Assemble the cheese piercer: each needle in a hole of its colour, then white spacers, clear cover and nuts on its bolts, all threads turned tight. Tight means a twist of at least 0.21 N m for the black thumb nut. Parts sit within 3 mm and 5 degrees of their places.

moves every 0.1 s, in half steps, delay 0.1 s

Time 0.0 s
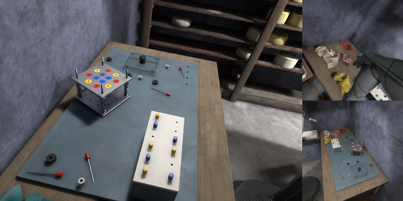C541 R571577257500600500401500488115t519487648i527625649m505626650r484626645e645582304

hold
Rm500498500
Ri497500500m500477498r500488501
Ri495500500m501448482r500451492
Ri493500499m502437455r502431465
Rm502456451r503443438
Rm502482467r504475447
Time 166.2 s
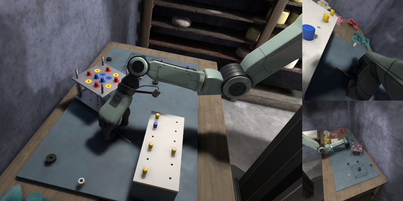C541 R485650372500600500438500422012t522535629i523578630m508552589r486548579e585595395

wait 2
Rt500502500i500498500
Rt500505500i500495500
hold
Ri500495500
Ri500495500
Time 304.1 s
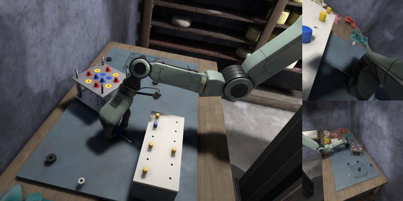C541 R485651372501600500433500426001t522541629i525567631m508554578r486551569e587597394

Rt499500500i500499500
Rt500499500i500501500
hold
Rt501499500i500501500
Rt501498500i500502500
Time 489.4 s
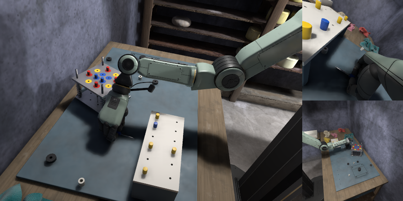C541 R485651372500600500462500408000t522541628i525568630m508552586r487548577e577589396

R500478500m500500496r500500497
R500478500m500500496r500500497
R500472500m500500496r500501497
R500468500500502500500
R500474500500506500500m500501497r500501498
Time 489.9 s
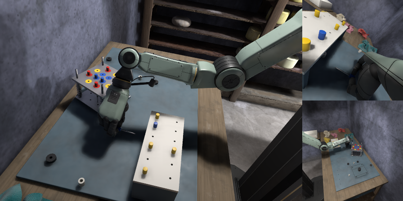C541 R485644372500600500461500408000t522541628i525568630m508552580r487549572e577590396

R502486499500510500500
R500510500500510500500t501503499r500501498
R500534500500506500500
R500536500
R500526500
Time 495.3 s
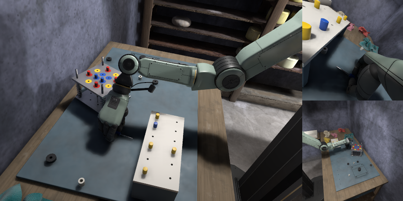C541 R485651372500600500460500408003t522540628i524573631m508552589r487548580e578590396

Rt500501500i501495500
Rt500503500i501495500
Rt500499500i500499499
Rt501502499i500498498m500500499r500500499
R501500502t501503498i500497498m500500496r500500496
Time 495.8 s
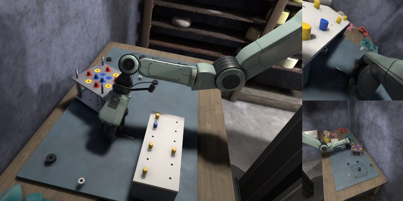C541 R485651372500600500460500408001t522540629i525568631m508552589r487548580e578590396

R500492500
R500482500t500504499i500497499m500500496r500500496
R500478500m500500496r500500497
R500478500m500500496r500500497
R500472500i501496499m500500496r500500497
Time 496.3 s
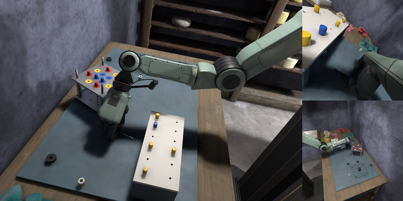C541 R485648372500600500460500408000t522541628i524568631m508552583r487548574e578590396

R500466500500502500500
R500474500500506500500t501504498i501496498m500501497r500501498
R500488497499508498500
R500512497499506498500
R502532499500504500500r500501498
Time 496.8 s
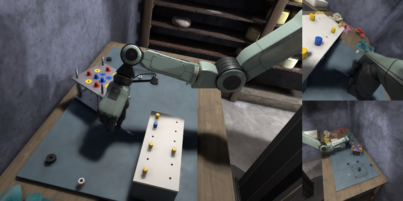C541 R485642372500600500456500410000t523541628i525567631m508553578r487549571e579591396

R502534499
R500526500
R498520501
R500518500
R500510500
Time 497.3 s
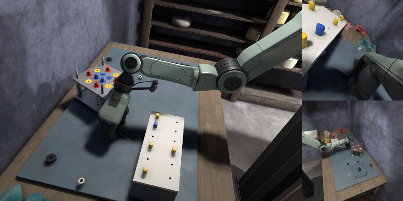C541 R485650371500600500455500411000t523541628i525567631m508553578r487550569e579591396

hold
hold
Rt500502499i500498499
Rt499500500i500499500
Rt500499500i500501500
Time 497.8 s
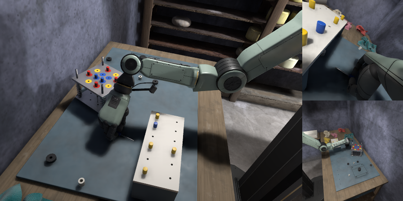C541 R485650371500600500455500411000t522541628i525568631m508553578r487550569e580591396

hold
Rt500498500i500502500
Rt500498500i500502500
Rt500495500i499505500m500500501r500500501
Rt500494500i499508499m500499505r500499505
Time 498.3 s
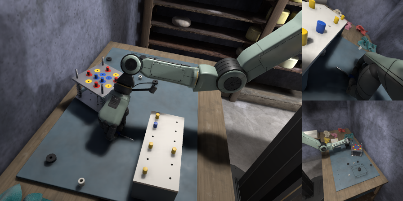C541 R485651371500600500455500411004t522539628i525570631m508553578r487550569e580591396

R500500500t500497500m500500507r500499507
Rm500500507r500499507
Rm500500506r500499505
Rr500499503
Rr500500502
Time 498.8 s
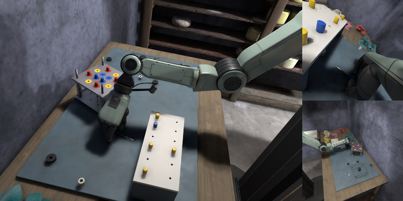C541 R485651371500600500455500411011t522535628i524577630m508553588r487548578e580591396

Rm500500501
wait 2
R500492500
R500478500
R500464500
R500454500
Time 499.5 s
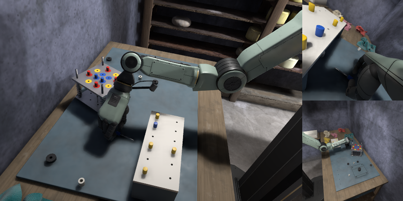C541 R485647371500600500455500411011t522535628i524578630m508553589r487549579e580591396

R500454500
R500460500
R500472500
hold
hold
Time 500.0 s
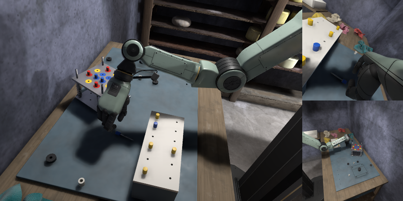C541 R485637371500600500455500411011t522535628i524578630m508553589r487549579e579591396

hold
hold
R500514500
R500530500500496500500
R502540499500494500500
R499542498500494500500
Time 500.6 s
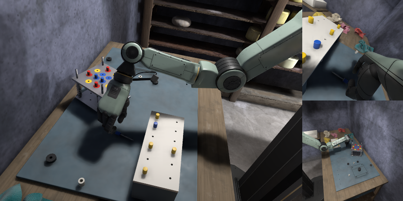C541 R485640371500600500456500410011t522535628i524578630m508553589r487549579e579591396

R500538500
R500532500
R500524500
R500516500
R500508500
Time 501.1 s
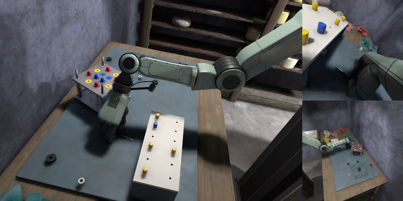C541 R485650371501600500459500409011t522535628i524578630m508553589r487549579e578590396

hold
hold
Rt500501500i500499500
Rt500504500i500495500
hold
Rt500503500i500495500
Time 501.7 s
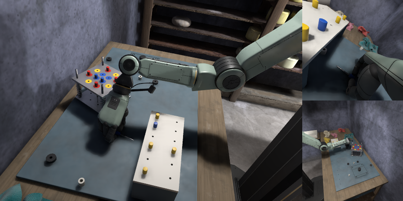C541 R485651371500600500459500409007t522537628i524575630m508553589r487549579e578590396

Rt500502500i501495500
Ri501495500
Rt500502500i501495500
Rt500503500i499500500
Rt500500499i500499499
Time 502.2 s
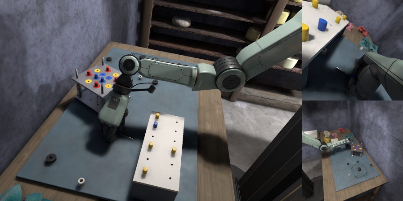C541 R485651371500600500459500409001t522540629i525568631m508553589r487549579e578590396

Rt500502498i500497498m500500497r500500497
R500498500m500500496
R500490500t501503499i501496499m500500496r500500496
R500480500m500500496r500500497
R500476500m500500496r500500497
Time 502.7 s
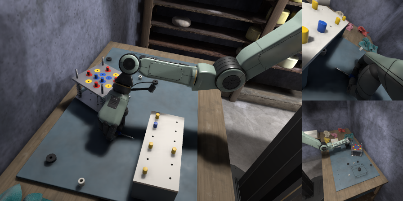C541 R485650371500600500459500409000t522540628i525567630m508553585r487549575e578590396

R501474502t500504499m500500496r500500497
R500466500500502500500m500500496r500501497
R500462500500504500500
R500488500500504500500i500496498m500501497r500501498
R503520500500506500500
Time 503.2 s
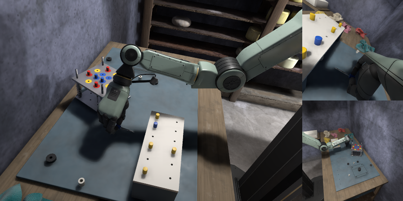C541 R485641371500600500457500410000t522541628i525567631m508553579r487550571e579590396

R503534500r499501498
R500532500
R498526501
R500522500
R500512500
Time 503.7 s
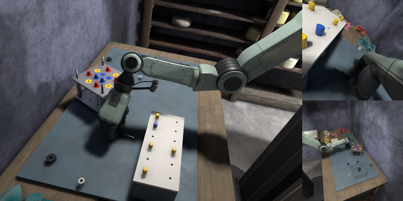C541 R485650372500600500455500411000t522541628i525567631m508554577r486551569e580591396

hold
hold
R500500500
Rt501503500i501497499
Rt500501500i500499500
Rt500500499i500501500
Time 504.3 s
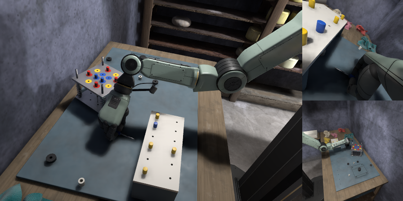C541 R485651372500600500455500411001t522541628i525567631m508554577r486551569e580591396

Rt500499499
Ri500501499
Rt500498500
Rt500497500i499503500
Rt500494500i499508500m500499504r500499503
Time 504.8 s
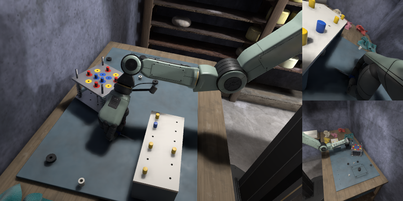C541 R485651371500600500455500411003t522539628i524569630m508554577r486551569e580591396

Rt500496501m500499507r500499506
Rt500499501m500499508r501498508
Rm500500507r501499506
Rr500499504
Rm500500503
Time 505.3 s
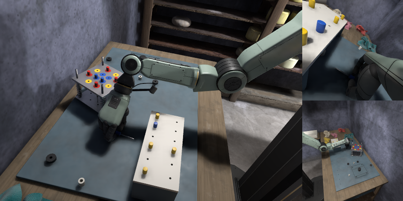C541 R485651371500600500455500411010t522535629i523577630m508552586r487549577e580591396

Rr500500502
hold
hold
R500496500
R500484500
R500472500
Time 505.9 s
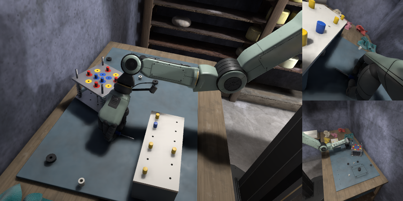C541 R485650371500600500455500411010t522535629i523577630m508552589r487548580e580591396

R500460500
R500452500
R500454500
R500464500
R500482500
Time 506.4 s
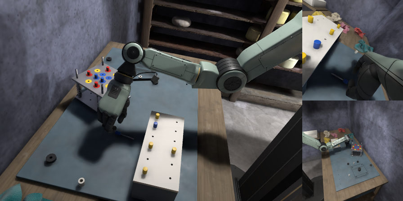C541 R485638371500600500455500411010t522535629i523577630m508552589r487548580e580591396

R500496500
hold
hold
R501516502500496500500t501499500i500501500
R501530502500494500500
R501540502500492500500t500499500
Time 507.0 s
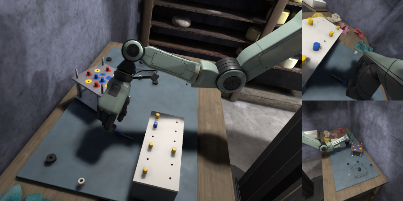C541 R485638372500600500456500410010t522535629i523577631m508552589r487548580e579591396

R501542502500492500500
R501538502500494500500
R500530500500498500500
R500522500
R500516500
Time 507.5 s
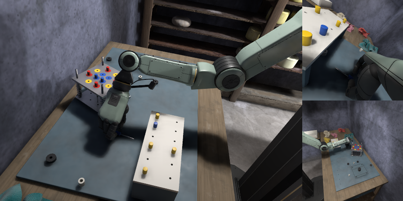C541 R485649372500600500461500408011t522534629i523578631m508552589r487548580e578590396

R500510500
hold
hold
hold
Rt500504500i500497500
Rt500505500i500495500
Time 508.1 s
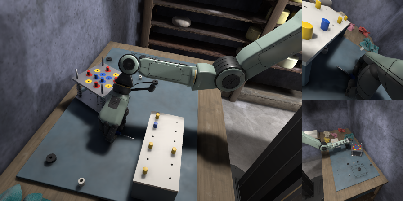C541 R485651372500600500461500408011t522535629i524578630m508552589r487548580e578590396

hold
Ri501495500
Rt500501500i501495500
Rt500501500i501495500
Rt500503500i500495500
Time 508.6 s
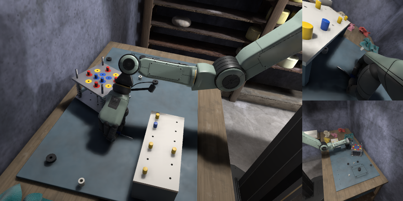C541 R485651372500600500461500408002t522540629i525570631m508552589r487548580e578590396

Rt500504500i499500500
Rt500501499i500499499r500500499
Rt501502498i501497498m500500496r500500496
R500496500i501496498
R500486500t501504498i501496498m500500496r500500496
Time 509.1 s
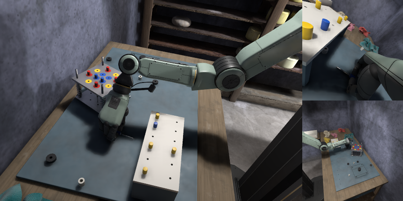C541 R485651372500600500461500408001t522541629i525568630m508552587r487549577e578590396

R500480500t500504499m500500496r500500497
R500478500m500500496r500500497
R500474500m500500496r500500497
R500468500500502500500m500500496r500501497
R499470498500504500500
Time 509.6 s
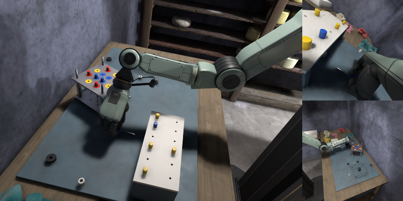C541 R485645372500600500461500408000t522541629i525568630m508553581r487549572e578590396

R500480497499506498500
R499500498500508500500m500501499r500501498
R499524498500508500500
R500534497
R500530500
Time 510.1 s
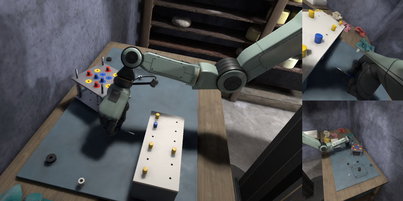C541 R485645371500600500455500411000t522541629i525568630m508553578r487550569e579591396

R500522500
R500520500
R500514500
R500506500
hold
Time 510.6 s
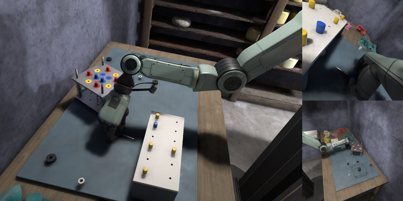C541 R485651371500600500455500411000t522541629i525568630m508553578r487550569e579591396

hold
Rt500502499i500498499
Rt499500500i500499500
Rt500499500i500501500
hold
Rt501499500i500501500
